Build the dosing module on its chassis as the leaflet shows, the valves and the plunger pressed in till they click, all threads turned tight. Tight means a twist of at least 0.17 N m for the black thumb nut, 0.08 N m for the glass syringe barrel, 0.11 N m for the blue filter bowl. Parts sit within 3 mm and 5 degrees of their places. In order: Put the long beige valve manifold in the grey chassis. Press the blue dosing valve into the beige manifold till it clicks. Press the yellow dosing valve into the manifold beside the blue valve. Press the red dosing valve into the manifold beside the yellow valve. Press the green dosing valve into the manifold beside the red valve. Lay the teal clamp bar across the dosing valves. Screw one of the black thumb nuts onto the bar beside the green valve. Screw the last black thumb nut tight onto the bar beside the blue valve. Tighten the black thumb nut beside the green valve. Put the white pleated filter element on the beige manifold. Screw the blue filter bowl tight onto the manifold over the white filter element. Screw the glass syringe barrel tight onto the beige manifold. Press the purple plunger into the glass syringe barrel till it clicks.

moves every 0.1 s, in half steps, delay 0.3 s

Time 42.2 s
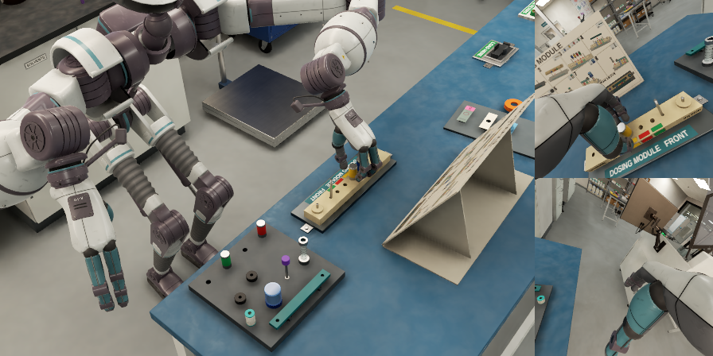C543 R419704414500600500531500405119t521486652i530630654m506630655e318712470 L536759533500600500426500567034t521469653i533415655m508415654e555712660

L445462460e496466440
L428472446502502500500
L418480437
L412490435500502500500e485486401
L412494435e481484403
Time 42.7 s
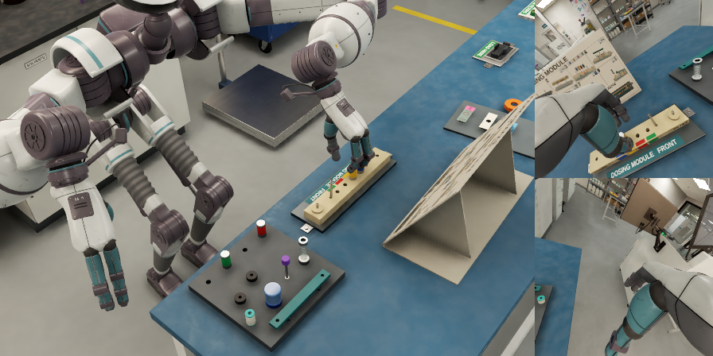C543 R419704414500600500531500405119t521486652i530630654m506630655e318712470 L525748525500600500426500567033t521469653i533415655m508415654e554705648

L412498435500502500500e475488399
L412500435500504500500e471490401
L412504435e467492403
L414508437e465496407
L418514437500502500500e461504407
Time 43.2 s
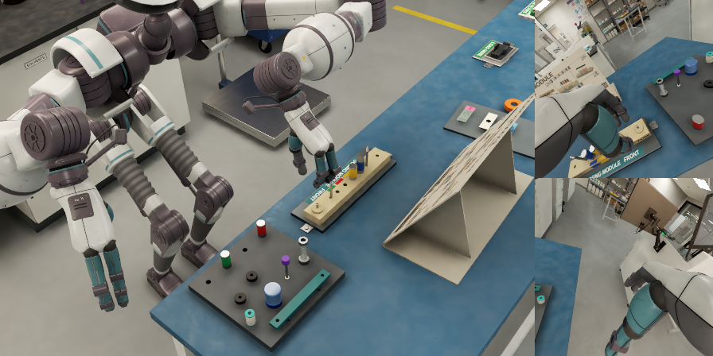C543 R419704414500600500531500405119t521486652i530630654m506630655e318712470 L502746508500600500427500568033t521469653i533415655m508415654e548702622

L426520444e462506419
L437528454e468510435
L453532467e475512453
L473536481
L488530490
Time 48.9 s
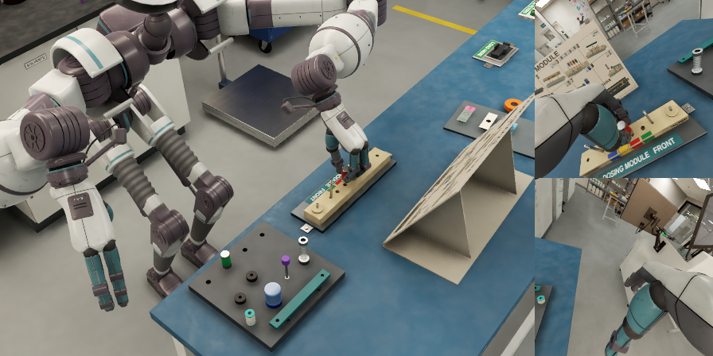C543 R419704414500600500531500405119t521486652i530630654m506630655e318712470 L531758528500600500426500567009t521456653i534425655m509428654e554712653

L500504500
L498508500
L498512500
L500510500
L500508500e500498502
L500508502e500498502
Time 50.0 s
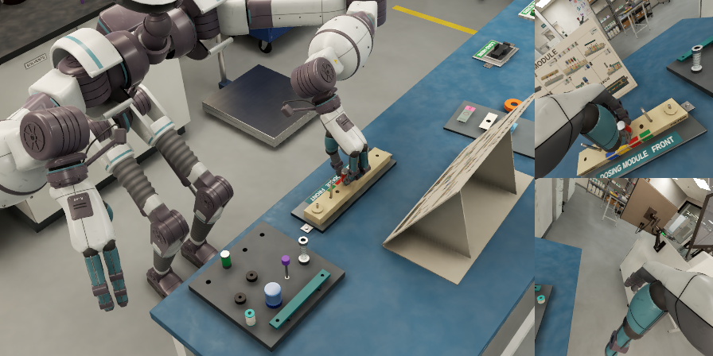C543 R419704414500600500531500405119t521486652i530630654m506630655e318712470 L530760528500600500426500567009t521456653i534425655m509428654e554713653

L500516500
L500520502
L500524502
L500528502
L500530502t503476491i497514495
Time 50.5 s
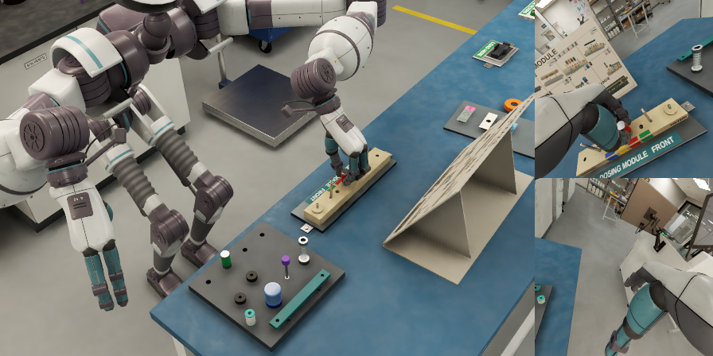C543 R418704414500600500531500405119t521486652i530630654m506630655e318712470 L530761528500600499426501567009t521456653i534425655m509428654e554713653

hold
L500522500
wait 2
L500506502
L498494502
L500492500
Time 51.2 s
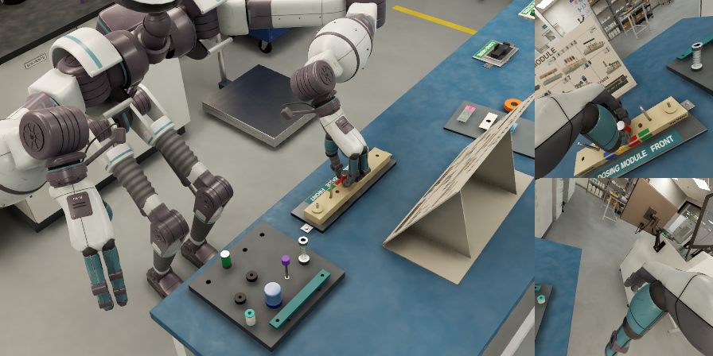C543 R418704414500600500531500405119t521486652i530630654m506630655e318712470 L530762528501600499426501567009t521456652i534426655m508428653e554714653

hold
L498492502
hold
hold
hold
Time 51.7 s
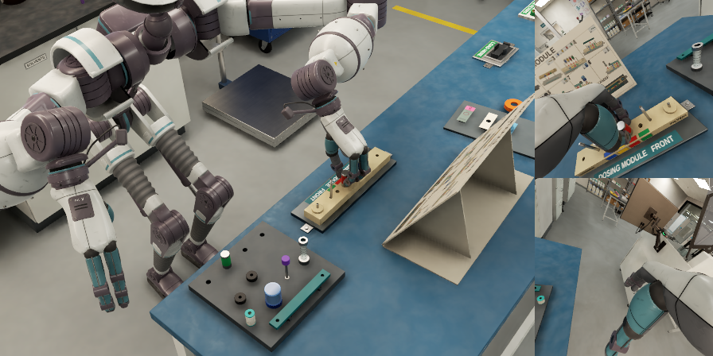C543 R419704414500600500531500405119t521486652i530630654m506630655e318712470 L530762528500600500426500567009t521456652i534425655m509428654e554714653

L498498500t502488496i499507498m500506498
L500500500t500499500i500501500m500501500e500494500
L500502500t500501500i500499500m500499500
hold
Lt500500499i499499499m500499499
Lt500501500m500499500
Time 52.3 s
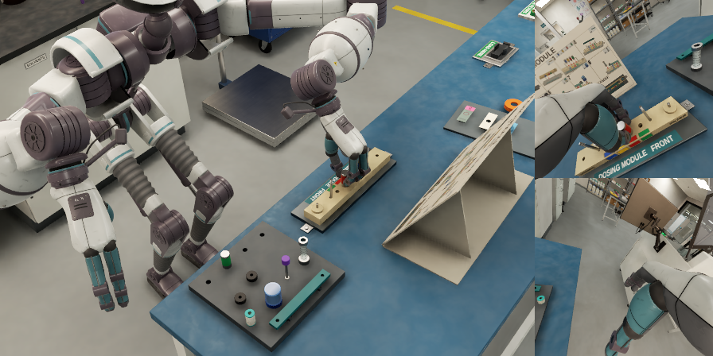C543 R419704414500600500531500405119t521486652i530630654m506630655e318712470 L530762528500600500426500567011t521457653i534424655m509427654e554713653

Lt500505500i500495500m500495500
Lt500510500i500492500m500489500
Lt501510500i500490500m500488500
Li500496500m500493501
L500496500m500499501
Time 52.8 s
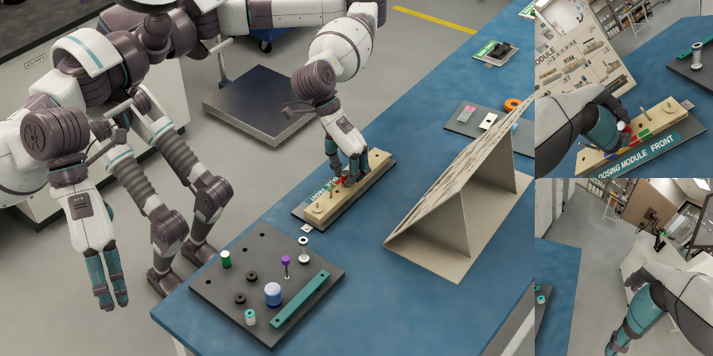C543 R419704414500600500531500405119t521486652i530630654m506630655e318712470 L530762528500600500426500567019t521461653i534420655m509423654e554713653

L500482500i500502500
L496466498
L490454494
L478452483e497470474
L457456465e494470446
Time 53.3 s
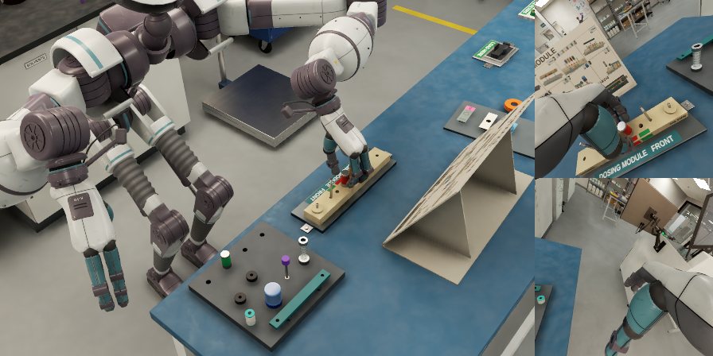C543 R419704414500600500531500405119t521486652i530630654m506630655e318712470 L530758528500600500426500567034t521469653i534415655m509415655e554712653

L438464448e490472424
L422476436500502500500e485482405
L416482429e479482397
L412488427500502500500e471484389
L410492425e467486391
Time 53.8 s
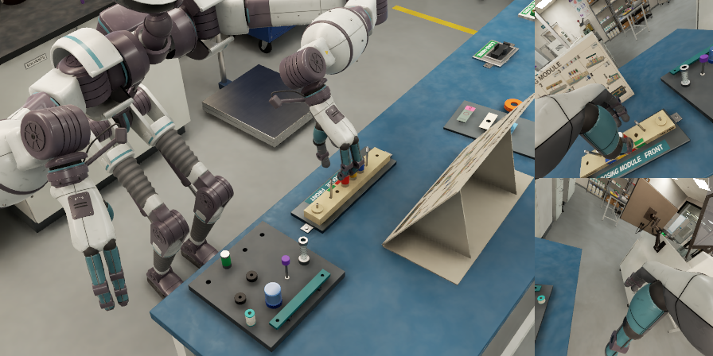C543 R419704414500600500531500405119t521486652i530630654m506630655e318712470 L518748518500600500426500567034t521469653i534415655m509415655e552705638

L410494425500502500500e463486395
L408498427e459492397
L410500427e455492401
L410502425498502500500e451494404
L410504425e445496404
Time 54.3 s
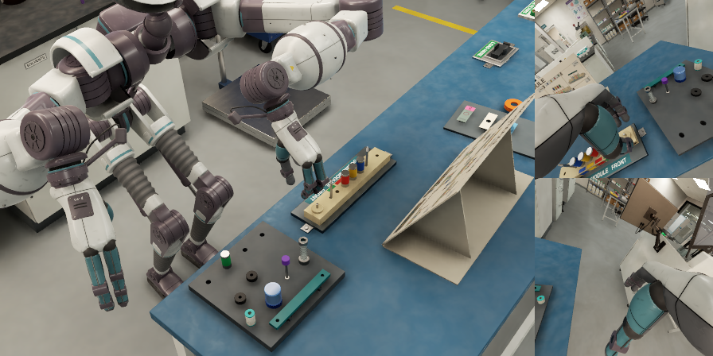C543 R419704414500600500531500405119t521486652i530630654m506630655e318712470 L497746501500600500427500568034t521469653i534415655m509415655e543702611

L410508427500502500500e441502406
L412514429e437502410
L416516431e436504418
L426524440498502500500e444510432
L439530452e454514447
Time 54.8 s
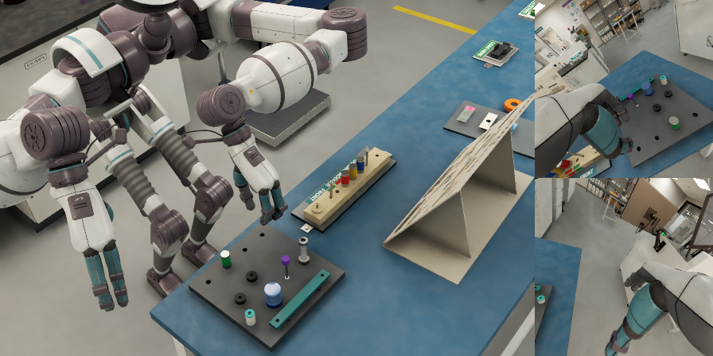C543 R419704414500600500531500405119t521486652i530630654m506630655e318712470 L474747482500600501428500569034t521469653i534415655m509415655e528701586

L461534467
L479534481
L494526492
L498514498
hold
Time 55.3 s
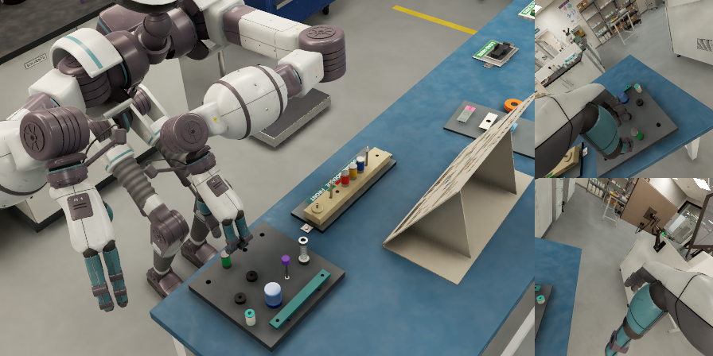C543 R419704414500600500531500405119t521486652i530630654m506630655e318712470 L459755469500600500428500570034t521469653i534415655m509415655e517704573

hold
hold
hold
hold
L500518500
L500534498
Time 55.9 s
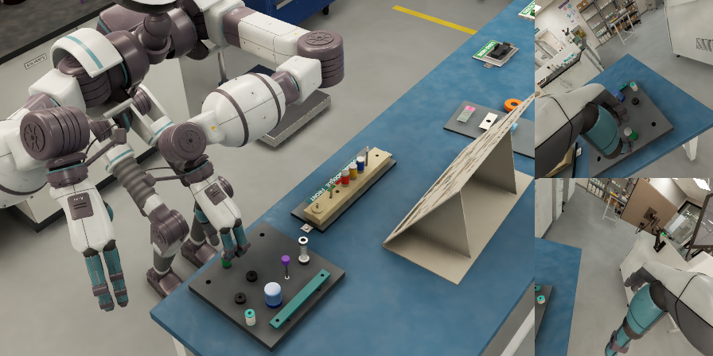C543 R419704414500600500531500405119t521486652i530630654m506630655e318712470 L458757469500600500428500570034t521469653i534415655m509415655e517706573

L500540498
L500532498i500502500m501502500e502514500
L500522500t500496501i500505500m501506500e500506500
L500514500i500505500e500504500
L500506500t500496500i500505500m500506500e500502500
Lt500495500i500505500m500506500
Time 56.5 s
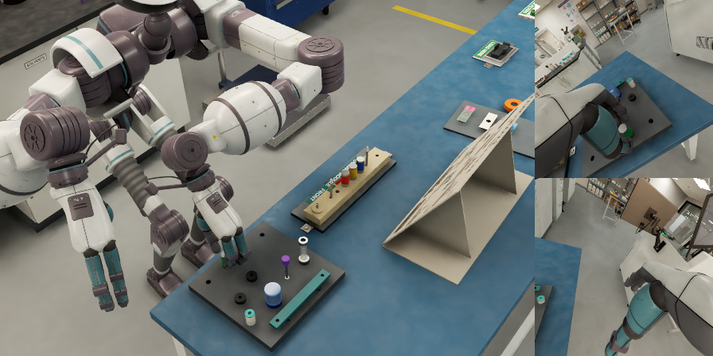C543 R419705414500600500531500405119t521486652i530630654m506630655e318712470 L458765468500600500428500570031t521469653i534417655m509417655e518710573

Lt500495500i500505500m500506500
Li500506500m500506500
Lt500495500i500506500m500501500
Lt500497500i500506500
Lt500495498i499502499m499504498
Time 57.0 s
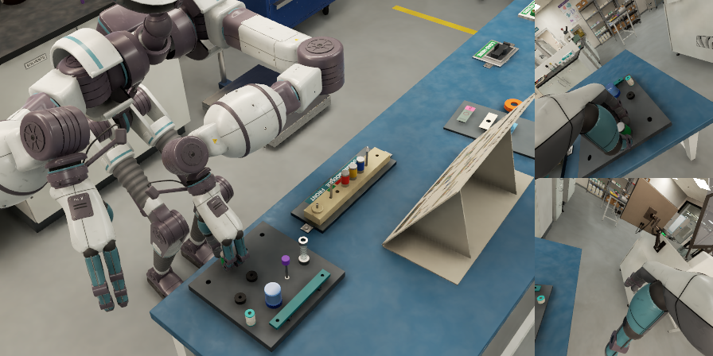C543 R419704414500600500531500405119t521486652i530630654m506630655e318712470 L458766468500600500428500570016t522462654i534425655m509426655e518710573

Lt501486496i498506497m499509496
Lt502481493i498509496m499511495
Lt502482494m499509496
L500498500
L500488500t501484495
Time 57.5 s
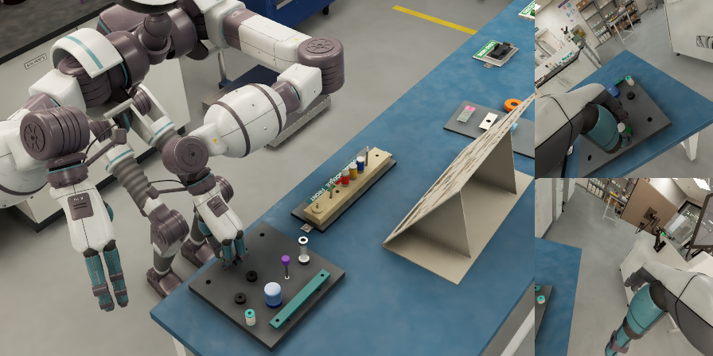C543 R419704414500600500531500405119t521486652i530630654m506630655e318712470 L458766468500600500428500570012t522460653i533427655m509428654e518710573

L500472502m500508497
L506454506i498510497
L514440510e510464514
L531432525t501482494e523460529
L549430539t501480494i498512496m499509496e537460545
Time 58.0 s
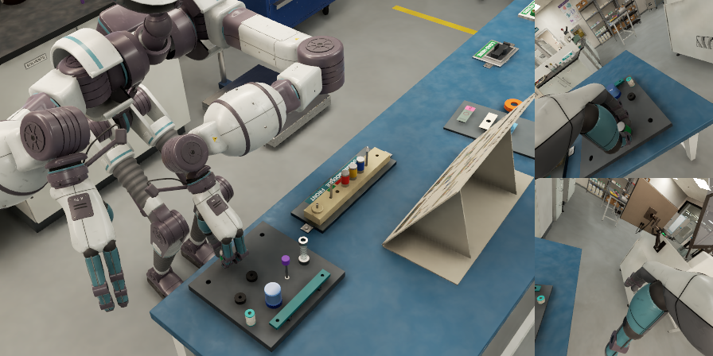C543 R419704414500600500531500405119t521486652i530630654m506630655e318712470 L458762469500600500428500570010t522458653i534427655m508429654e518708573

L568440554t502477492i497513495m499511495e552472564
L580450562500498500500t502476492e558480574
L588464571e560488582
L590474571502498500500i498514495e559494588
L592478571e557496594
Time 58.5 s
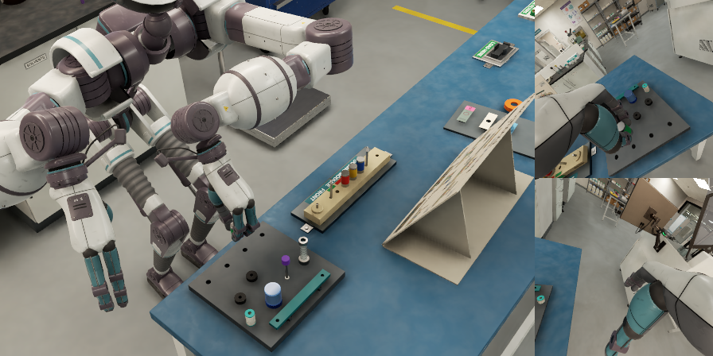C543 R419704414500600500531500405119t521486652i530630654m506630655e318712470 L470746478500600499428501570009t522458653i534427655m508430654e528700586

L592488573502498500500e555502598
L594490573e551504602
L594494573500498500500t500483495i497511496m500508497e547506605
L594498573500498500500e539504603
L592502575t500484495i498510496m500507497e533510601
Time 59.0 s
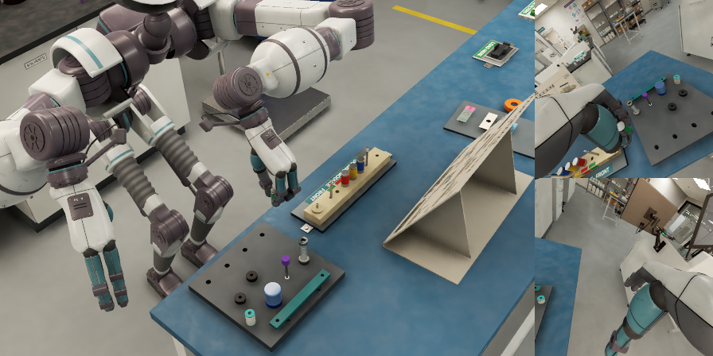C543 R419704414500600500531500405119t521486652i530630654m506630655e318712470 L493740496500600500427501568009t522458653i534427655m508430654e543699610

L588504569502498500500t501483494i498511496e529514599
L580514564t501481494m500508496e523516593
L564524552502498500500t501479492i497513495m500509495
L547530537
L527546519t501478492m499510495
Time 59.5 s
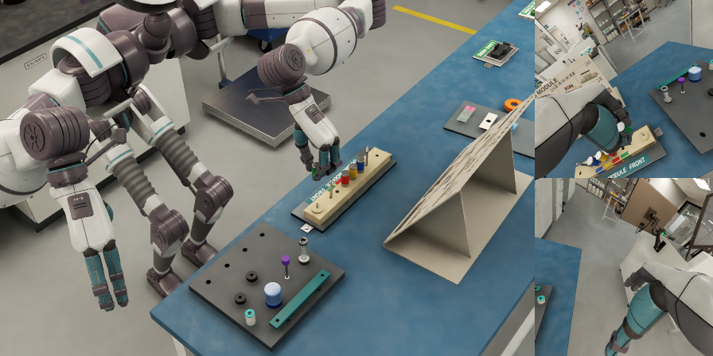C543 R419704414500600500531500405119t521486652i530630654m506630655e318712470 L518741516500600500426500567010t522458653i534427655m509430655e552702636

L512558508
L502560502e502528504
L500550500t501481493i498512495m500508496e502520504
L500532500t500484495i498510496m500507497e500510500
L498520500
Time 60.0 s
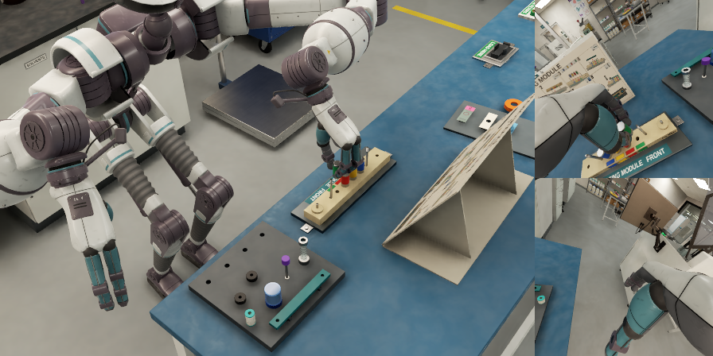C543 R419704414500600500531500405119t521486652i530630654m506630655e318712470 L525753521500600501426500567009t522458653i534427655m508430654e554710644

Lt500483495i498511496
hold
hold
hold
hold
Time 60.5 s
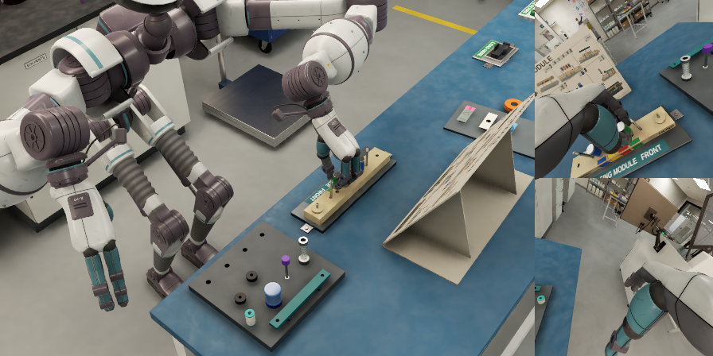C543 R419704414500600500531500405119t521486652i530630654m506630655e318712470 L525758521500600500426500567010t521458653i534427654m508430654e554711645

L502504498
L504508498
L504512498
L502510500
L500510500498500500500
L498508500
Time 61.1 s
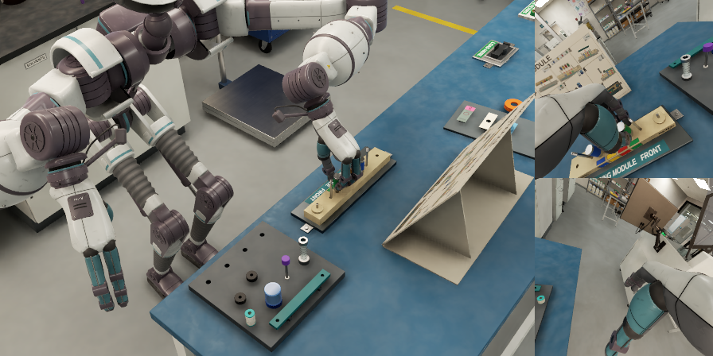C543 R419704414500600500531500405119t521486652i530630654m506630655e318712470 L526759521500600501426500567010t521458653i534427654m508430654e554712645

Lt501480493i497512495m500508496
L500508500t501478492i497513495m500509496
Lt502476492i497514495m500510496
hold
hold
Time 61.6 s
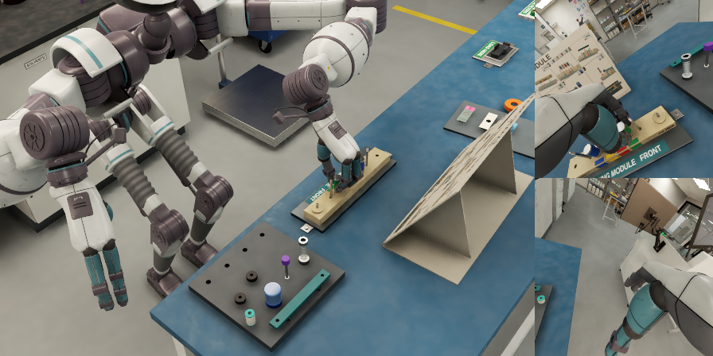C543 R419704414500600500531500405119t521486652i530630654m506630655e318712470 L526760521500600499426501567009t521458653i534428654m509430654e554713645

L498514500
L498518500
L498524500
L498528498
L500532498i498512496m499511495
L500536498
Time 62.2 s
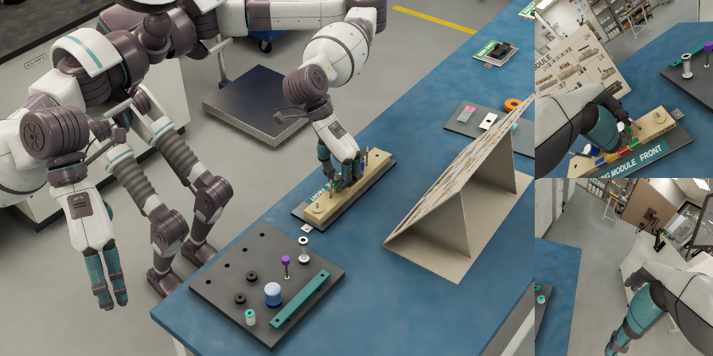C543 R418704414500600500531500405119t521486652i530630654m506630655e318712470 L526760521501600499426501567009t521458653i534428654m509430654e554713645

L500538500
hold
hold
hold
L500534498
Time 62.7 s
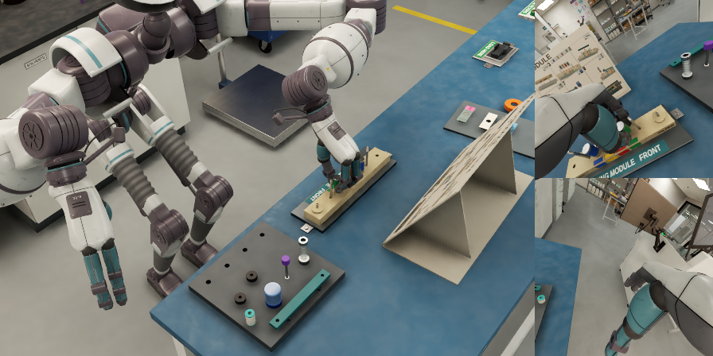C543 R418704415500600500531500405119t521486652i530630654m506630655e318712470 L525761521501600498426502567008t521458653i535428654m508431653e554714645

L500538498
hold
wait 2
L500540498
L500542498
hold
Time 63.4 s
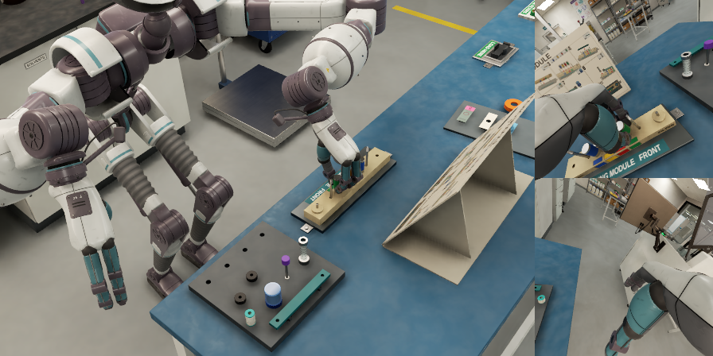C543 R418704415500600500531500405119t521486652i530630654m506630655e318712470 L526762521501600498426502567008t520458653i535428654m508431653e554715645

L500534498
hold
hold
L498512500e498496494
L498496500e498484496
L498492498e500488500
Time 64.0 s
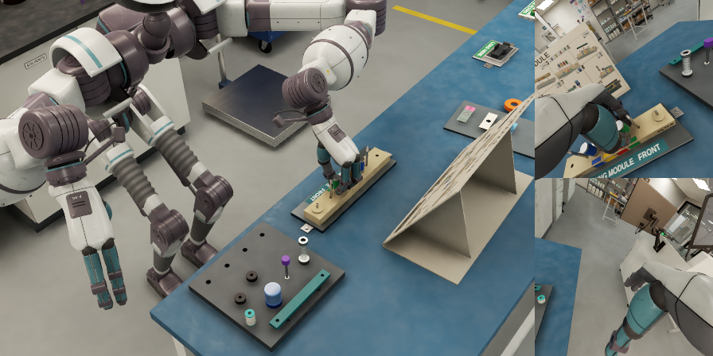C543 R418704415500600500531500405119t521486652i530630654m506630655e318712470 L526763521501600498426502567007t520458653i535428654m508433652e554715645

Le500494500
hold
hold
hold
hold
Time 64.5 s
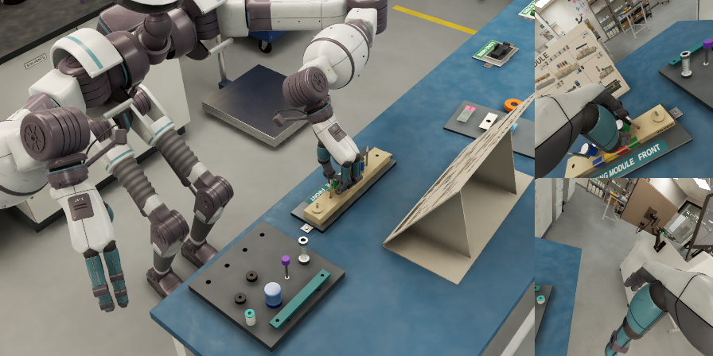C543 R418704414500600500531500405119t521486652i530630654m506630655e318712470 L525761521500600500426500567008t520457653i535427655m508432653e554713645

hold
L500498500
L500496500
L500496500
hold
hold
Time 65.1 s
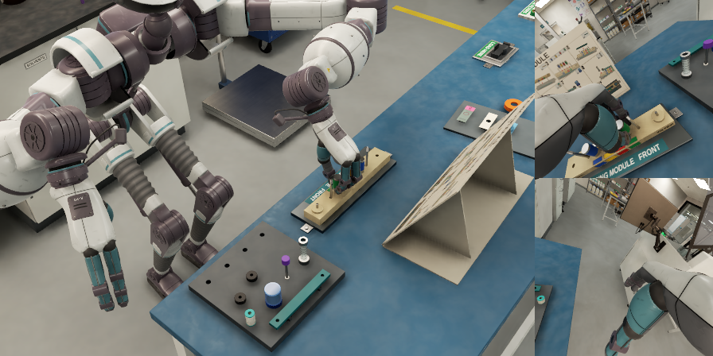C543 R419704414500600500531500405119t521486652i530630654m506630655e318712470 L525761521500600500426500567008t520457653i535427655m508432653e554713645

L500490500
L500482500
L500480500
L500488502
L500494500
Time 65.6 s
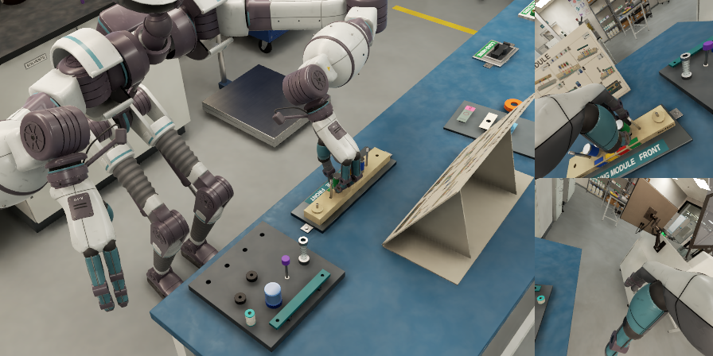C543 R419704414500600500531500405119t521486652i530630654m506630655e318712470 L525759521500600500426500567008t520457653i535427655m508432653e554712645

hold
Lm500510495
hold
hold
L502506502
L504512502
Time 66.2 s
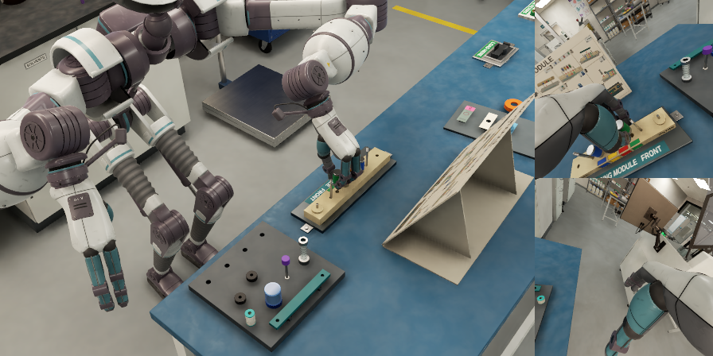C543 R419704414500600500531500405119t521486652i530630654m506630655e318712470 L525757521500600500426500567008t520457653i535427655m508432653e554711645

L504514502
L502512500
L500510500
L498508500
L498506502
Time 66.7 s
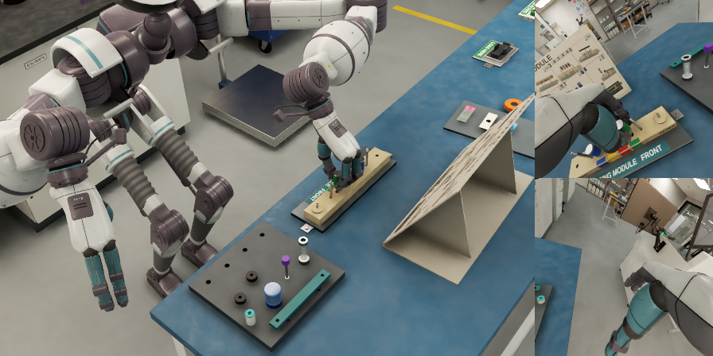C543 R419704414500600500531500405119t521486652i530630654m506630655e318712470 L526760521500600500426500567008t521457653i535427655m509432653e554713645

hold
hold
hold
L500506500t504473490i496515494m499512494
L500512500t504472489i496516494
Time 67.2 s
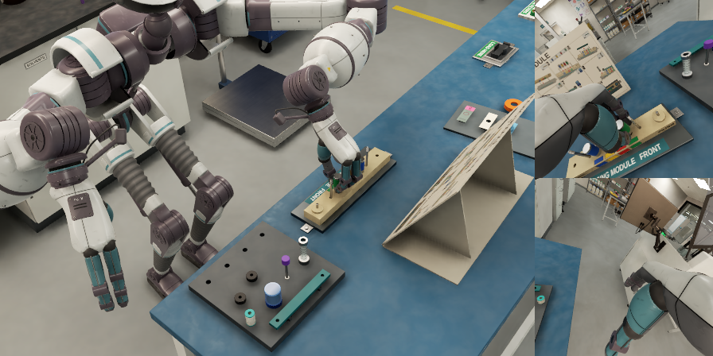C543 R419704414500600500531500405119t521486652i530630654m506630655e318712470 L526761522500600500426500567008t521457653i535427655m509432653e554714645

L500516500
L500516500
L500518502
L500522502
L500520500
L500518500
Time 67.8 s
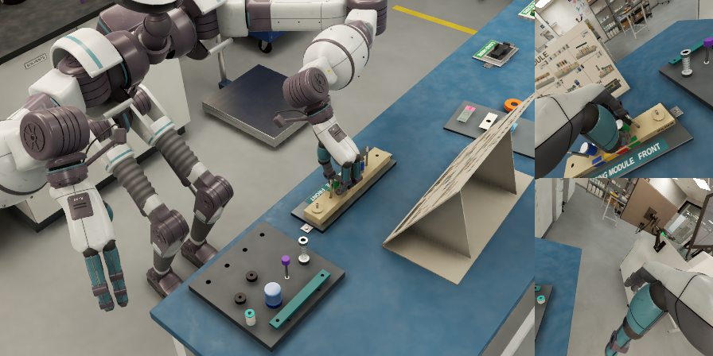C543 R418704414500600500531500405119t521486652i530630654m506630655e318712470 L525763522500600499426501567007t521457653i535427655m508432653e554715645

hold
hold
L500504500
L500494500e500488500
L500492500
Lt503475491i496515494m500511494
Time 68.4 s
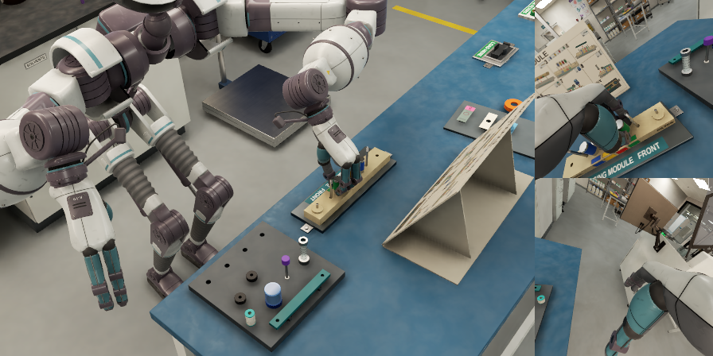C543 R418704414500600500531500405119t521486652i530630654m506630655e318712470 L525763522500600500426500567007t521457653i535427655m508432653e554715645

Lt503474490i496516494
Lt503473489m499512493
hold
hold
hold
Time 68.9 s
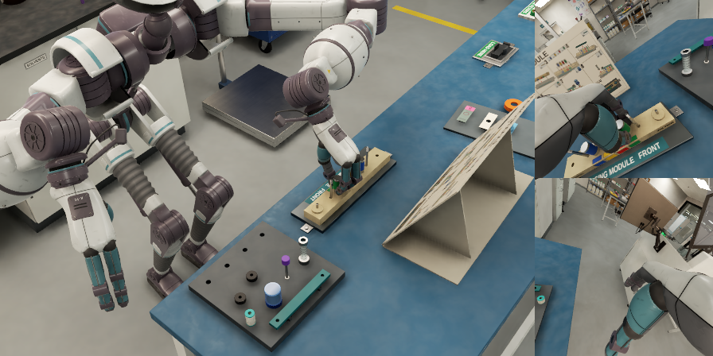C543 R419704414500600500531500405119t521486652i530630654m506630655e318712470 L525762522500600500426500567007t521457653i535427655m509432653e554714646

Lt503477492i497515494m500510495
L500496502t502483494i497512495m501508496
Lt503479493i497514495m500509496
L500496500t503476491i497515494m500511494
L500498500t502480493i497513495m500509496
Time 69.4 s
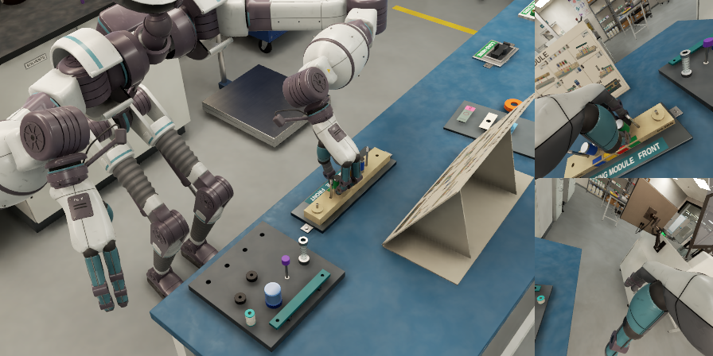C543 R419704414500600500531500405119t521486652i530630654m506630655e318712470 L525762522500600500426500567007t520457652i535427655m508432653e554714646

Lt502479492i497514495
Lt502482494i497512496m500508496
hold
hold
L500490500t501480493i496513495m499509495
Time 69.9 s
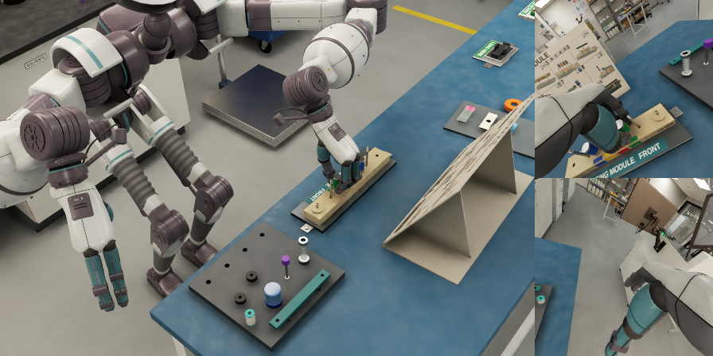C543 R419704414500600500531500405119t521486652i530630654m506630655e318712470 L525762522500600500426500567008t521457653i535427655m509432653e554714646

L500482500
L500480500
L500486500t501479492i497514495m500509495
L500492500t502478492m500510495
Li497515495
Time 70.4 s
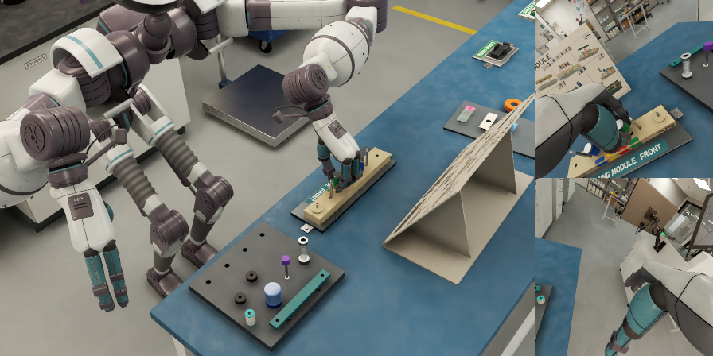C543 R419704414500600500531500405119t521486652i530630654m506630655e318712470 L525759522500600500426500567008t521457652i534426655m508432653e554712645

Lt501477492
Lt501476491
hold
Lt501475491i496515494m499511494
Li496516494
